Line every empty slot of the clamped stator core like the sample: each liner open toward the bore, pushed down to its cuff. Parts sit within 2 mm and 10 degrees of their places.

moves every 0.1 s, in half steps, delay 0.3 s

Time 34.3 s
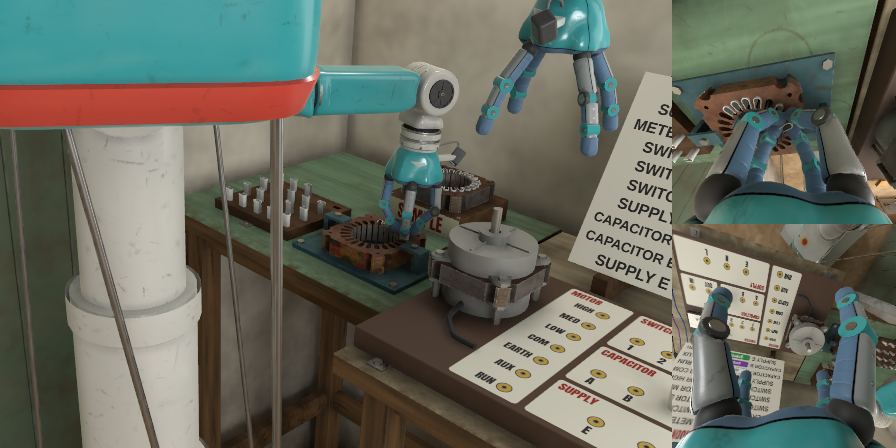C523 R558554444500600500472500596126t500427623i572500623m500572623r428500623e561489373 L534619526494600495599506485009t500512622i506500622m500489623r489500622e473555496

L500468494509512492500t500501500i501500499
L500476494509518489500t500498501i499500501m500503500r502500501
L499486496505534493500i499500502m500503501
L497494500501552499500t500497501m500503501
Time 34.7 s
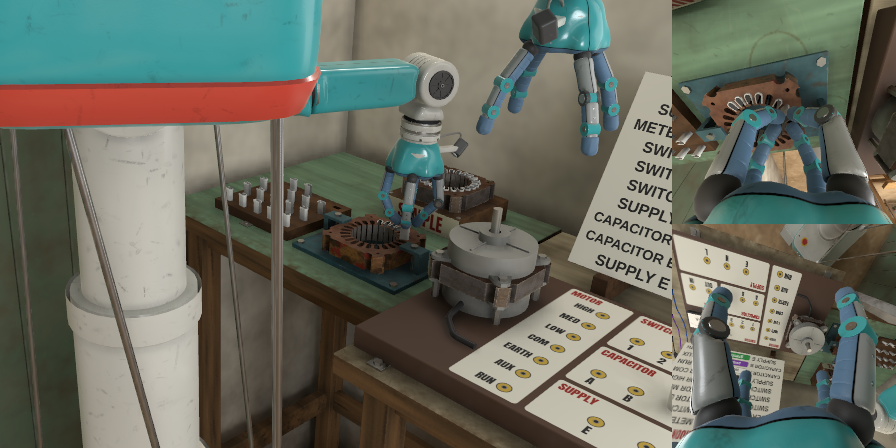C523 R558554444500600500472500596126t500427623i572500623m500572623r428500623e561489373 L534615526496600498598503481014t500514622i508500621m500487622r487500622e472556495

L499498501500570500500t500496501i497500501m500504501r504500501e486500535
L499500501500582500500t500496500i495500500m500505500r505500500
L497502500500576500500t500495500m500506500r505500500
L497502500499562501500t500494499m500507499r506500499
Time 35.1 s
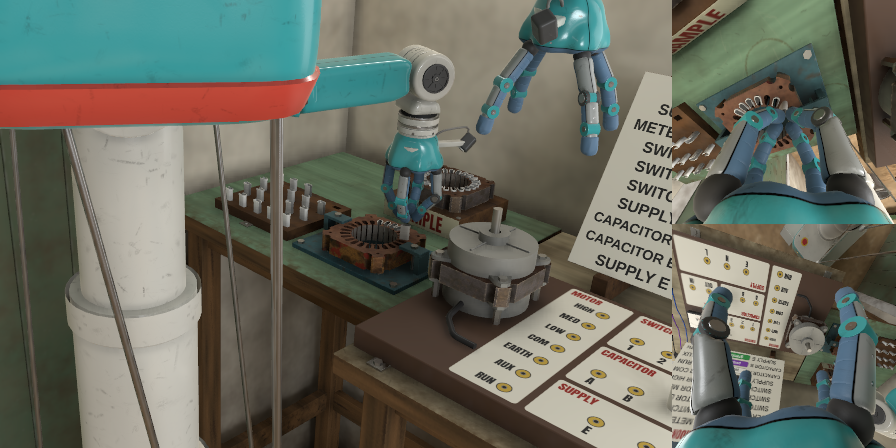C523 R558554444500600500472500596126t500427623i572500623m500572623r428500623e561489373 L534612525500600502588501452009t500512623i508500623m500489623r489500623e468557495

L499504501499536501500t500494500r506500500
L500504500500512500500t500497499i495500498m500505498r503500499
L499508499t500494497i491500495m500510495r508500496
L496512498t500493496m500511495r509500495
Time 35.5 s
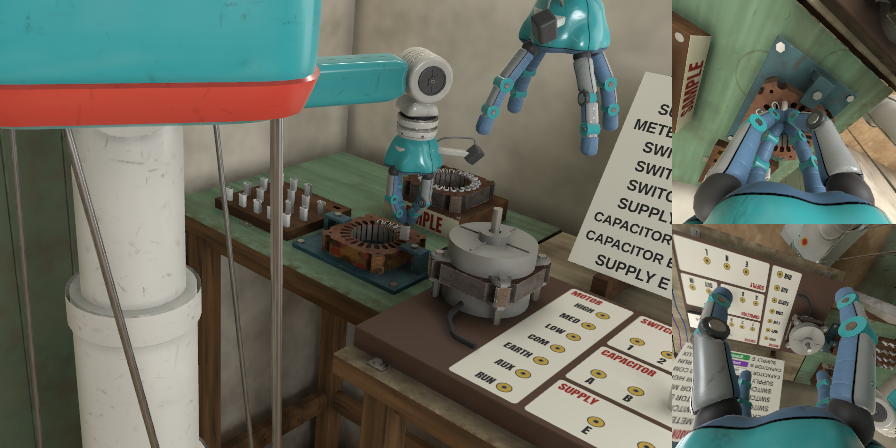C523 R558554444500600500472500596126t500427623i572500623m500572623r428500623e561489373 L534613525500600502553501415003t500508624i506500625m500492625r492500624e465557503

L496516498i488500498r508500496
L493520498
L493528498t500489494i482500493m500518490r514500493
L492536497t500488493i485500487m500520488r516500491
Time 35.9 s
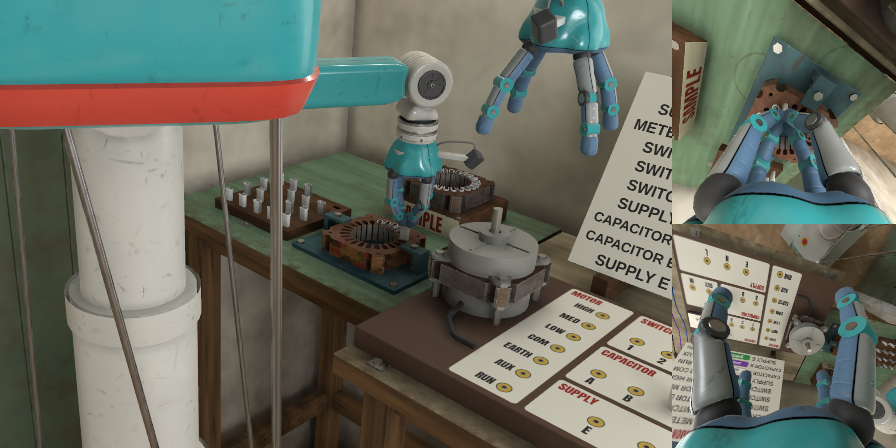C523 R557554444500600500472500596126t500427623i572500623m500572623r428500623e561489373 L534615525500600502551502414002t500508624i506500624m500492625r494500623e465557503

L489540497t500487493i483500486m500521488r516500491
L486544497t500486492i482500485m500522487r516500491
L486548497t500485491i481500485m500523485r516500490
L486554497i479500485m500524485r517500490
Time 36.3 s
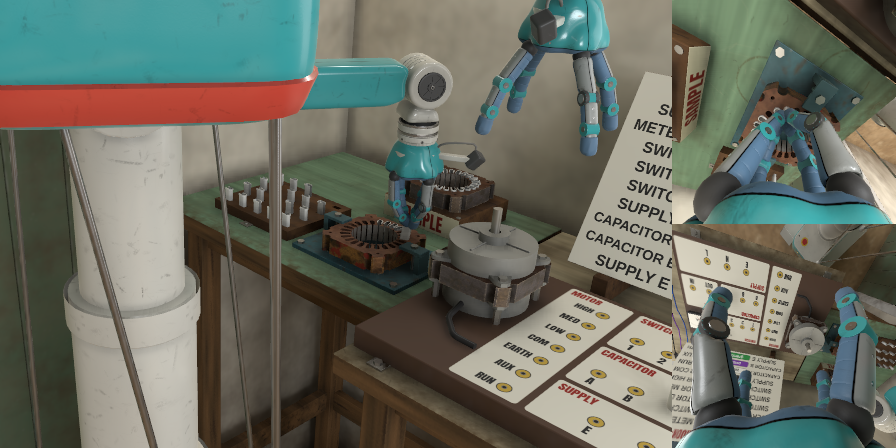C523 R557554444500600500472500596126t500427623i572500623m500572623r428500623e561489373 L535616526502600503551502414002t500508624i504500626m500492625r496500622e465556503

L485556495t500484490i478500484m500525483r517500489
L504502504500500500500t500485491i477500487m500524484r516500490
Lt500490495i481500494m500518490r510500496
Lt500492496i486500495m500514492r508500497
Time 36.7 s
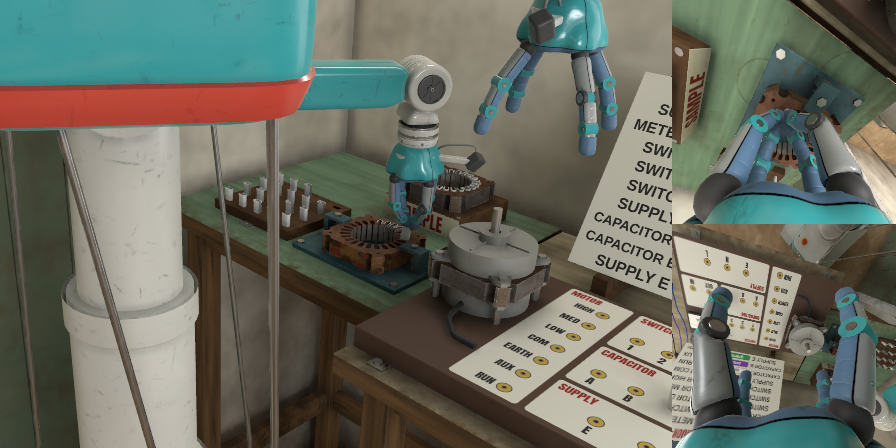C523 R557554443500600500472500596126t500427623i572500623m500572623r428500623e561489373 L536616526503600503551501414001t500507623i505500624m500492625r498500621e466556503

Lt500490495i486500490m500516491r509500496
Lt500489494i484500487m500517490r510500494
L493500498t500488493i483500486m500519489r511500493
L496496501t500491495i488500490m500514492r507500496
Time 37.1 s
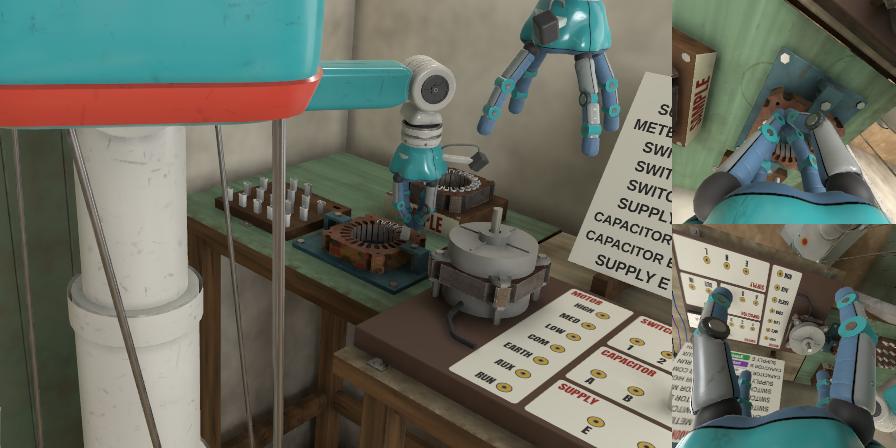C523 R558554444500600500472500596126t500427623i572500623m500572623r428500623e561489373 L537616527503600503551502414003t500508624i505500627m500492625r497500622e466556503

L494488500499508501500t500487493i482500487m500520488r512500493
L492476497500546503500t500493495i489500492m500513492r506500496
L489470494498584504500t500502498i502500497m500500496r495500500
L487474495498600504500t500508499i510500498m500492498r487500501
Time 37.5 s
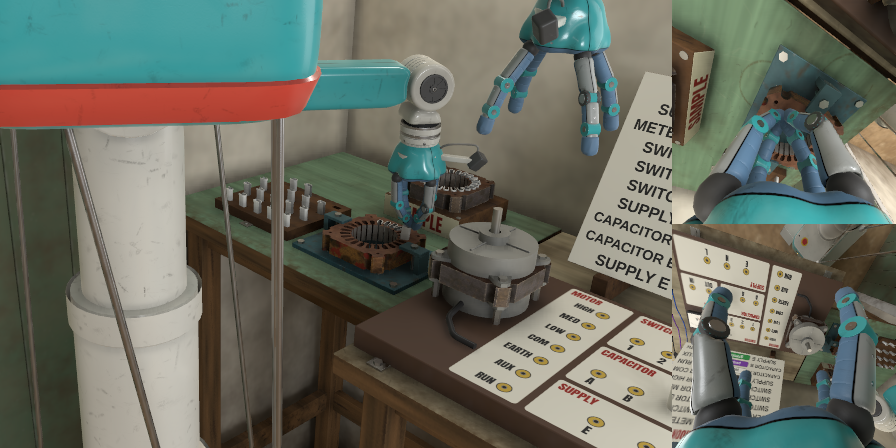C523 R558554444500600500472500596126t500427623i572500623m500572623r428500623e561489373 L536616526502600503550501413002t500508624i506500625m500492625r497500622e466556503

L489482497498592504500i510500499
L492488497498556504500
L497492497499520501500m500496500r495500501
Lt500501500
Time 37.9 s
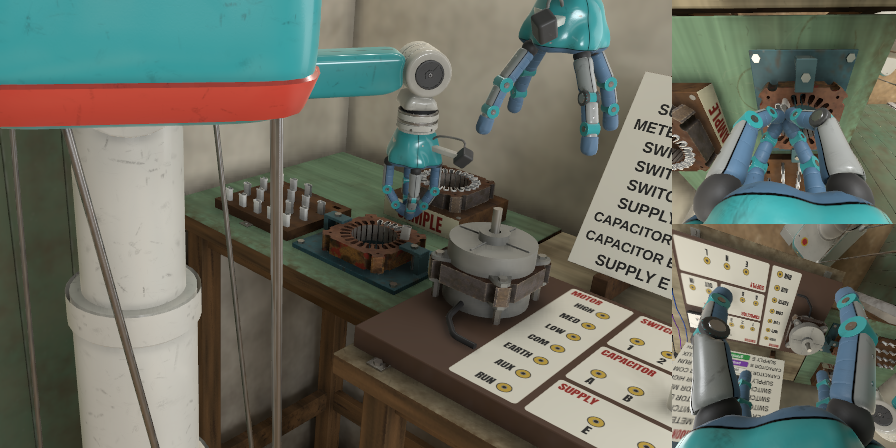C523 R558554444500600500472500596126t500427623i572500623m500572623r428500623e561489373 L534611525500600502493502400010t500512623i510500622m500489623r491500622e463555509

hold
hold
L506512497498504507500
L510528496497508514500
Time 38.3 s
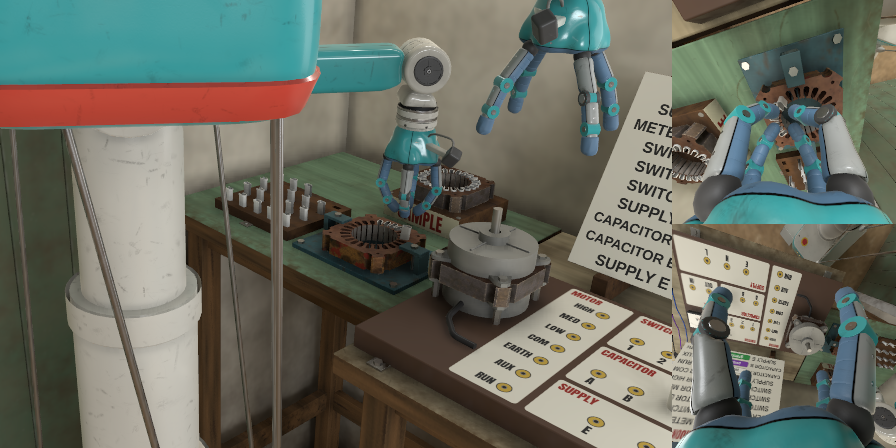C523 R558554444500600500472500596126t500427623i572500623m500572623r428500623e561489373 L533610525499600501476501403018t500516623i516500623m500484623r484500623e462555513

L507532496497506511500
L501528499
L496520498
L494510500
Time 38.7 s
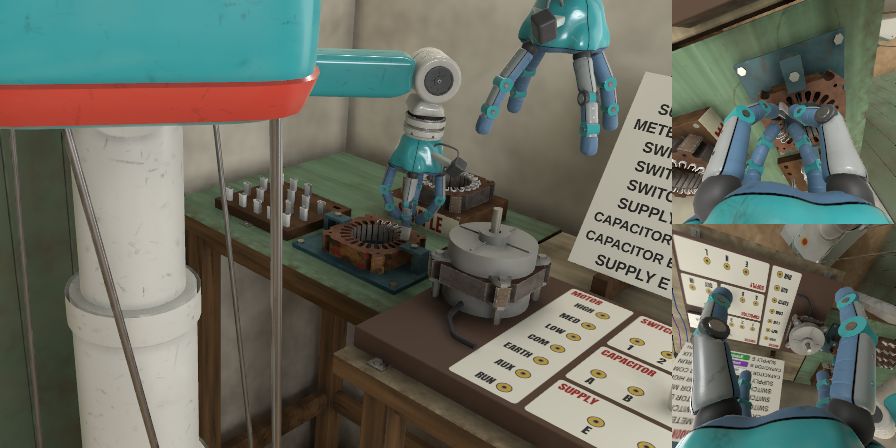C523 R558554444500600500472500596126t500427623i572500623m500572623r428500623e561489373 L535614524493600500473498404019t500516623i516500623m500484623r484500623e467553513

hold
L499500501
Lt500496500i496500500m500504500r504500500
Lt500495500i495500500r505500500
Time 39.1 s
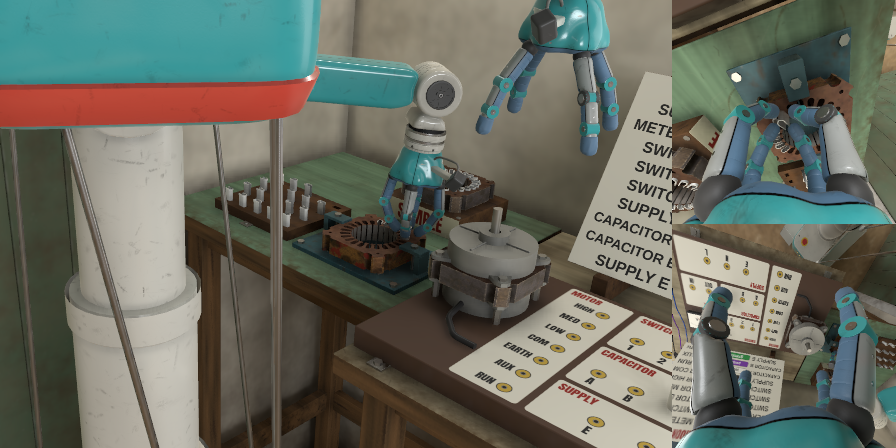C523 R557554444500600500472500596126t500427623i572500623m500572623r428500623e561489373 L535618524492600499473497404019t500516623i516500623m500484623r484500623e468553512

Lt500495500i495500500m500505500
Lt500495500i494500500m500505500r501500500
Lt500495500i494500500m500505500
Lt500495500i499500499m500505500
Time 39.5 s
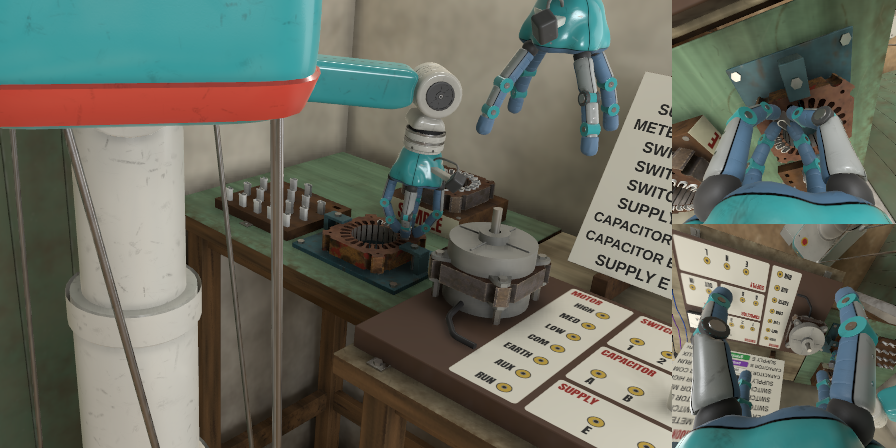C523 R558554444500600500472500596126t500427623i572500623m500572623r428500623e561489373 L535619524492600499473497404013t500512623i513500623m500487623r486500623e468553512

Lt500495500i500500499m500500499
Lt500496498i492500496m500507497r508500497
Lt500491494i482500491m500515491r516500492
Lt500490492i480500489m500519489r518500490
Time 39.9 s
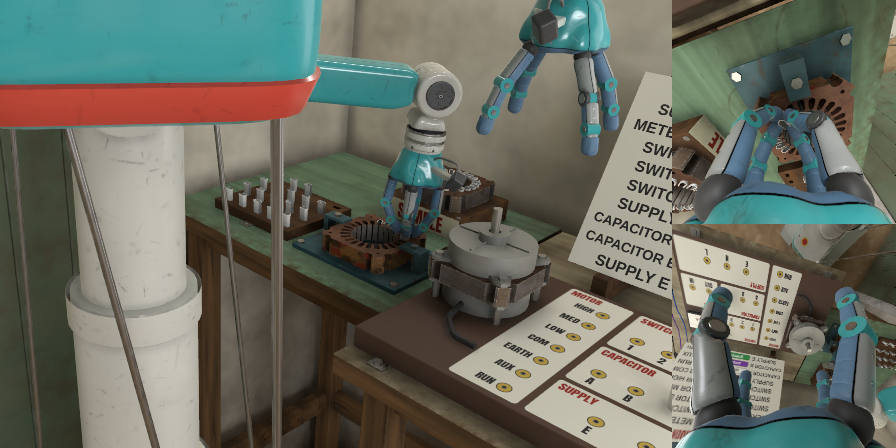C523 R558554444500600500472500596126t500427623i572500623m500572623r428500623e561489373 L535618524492600499473497404005t500508624i511500624m500489624r486500624e468553512

L499496499501500499500m500517489
L497496500502498496500i482500490m500517490
L496496501502496490500
L496494501502496487500
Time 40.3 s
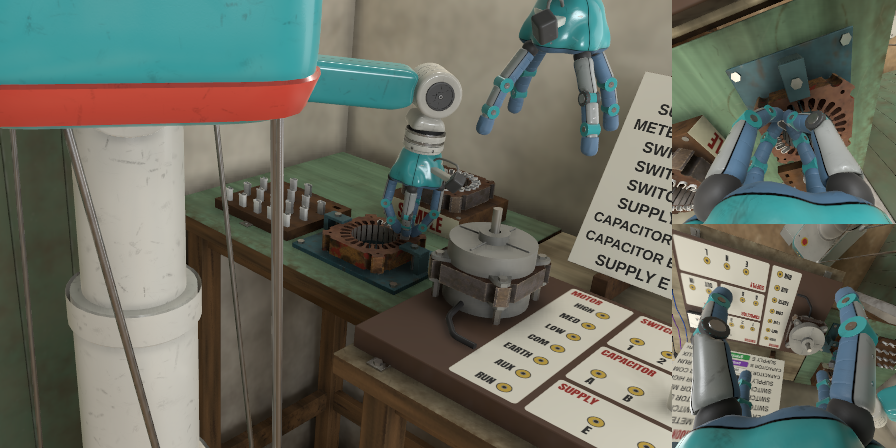C523 R558554444500600500472500596126t500427623i572500623m500572623r428500623e561489373 L535619524492600499473497404003t500507623i510500623m500491623r488500623e468553512

L496494501501496489500
L496496501502496493500
hold
L497496500500500500500
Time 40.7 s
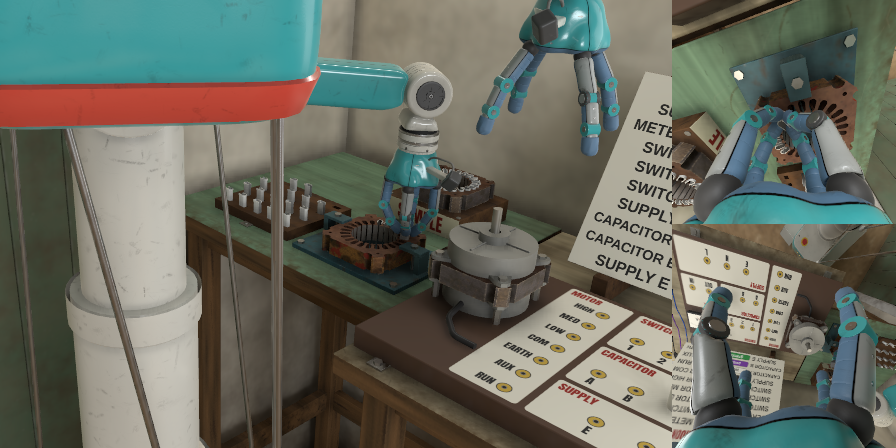C523 R558554444500600500472500596126t500427623i572500623m500572623r428500623e561489373 L534619525499600501475500403003t500507622i510500624m500491623r488500623e465554511

hold
hold
Lt500496497i491500495m500509495r508500496
Lt500499500i499500500m500501500r501500500
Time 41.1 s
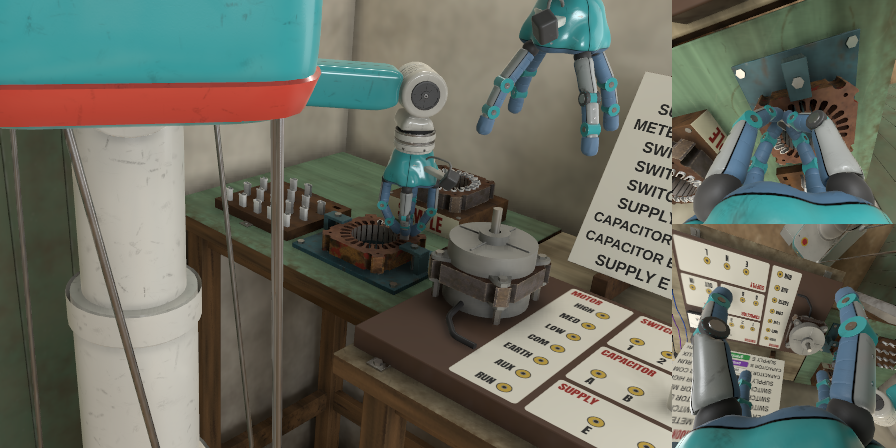C523 R558554444500600500472500596126t500427623i572500623m500572623r428500623e561489373 L534619525501600501476501403003t500506622i510500624m500491623r488500623e463555511

L499498499t500501500i501500500m500498500r499500500
Lt500503500i502500500m500497500r497500500
Lt500504499i503500499m500496499r496500499
Lt500506500i505500499m500495500r495500500
Lm500496500r497500500
Lt500504501i503500500m500498500r500500501
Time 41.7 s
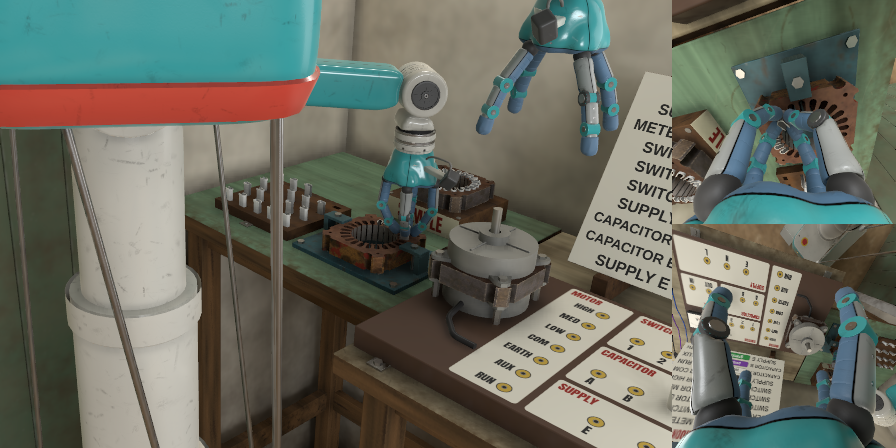C523 R558554444500600500472500596126t500427623i572500623m500572623r428500623e561489373 L534619525501600501476501403008t500509622i512500624m500488624r486500623e463555511

Lr502500500
L497494500
L497486500
L499476501e495496510
